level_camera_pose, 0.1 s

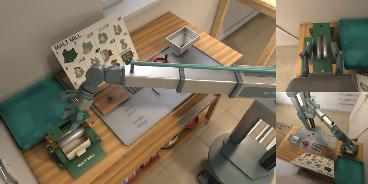R -281 785 454, -53 71 -47, -66 0 75, 57. Base. Camera 970, -1 79 61, 100 1 0
R430696363447571453434500575057 B500500500

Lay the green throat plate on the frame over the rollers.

R429697363447571453434500575048
